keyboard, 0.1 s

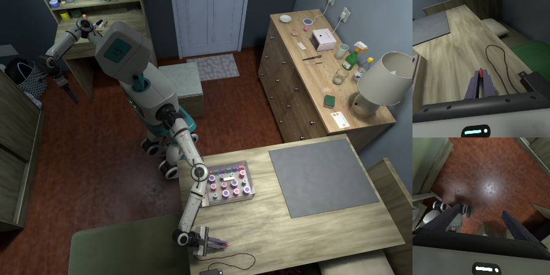R -817 1124 956, 0 100 0, -64 0 77, 128. L 75 1339 152, 78 62 -5, -10 4 -99, 11. Base. Camera 1375, -1 86 50, 100 1 0

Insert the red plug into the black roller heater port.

L> a1 r5 i3 e2 x11
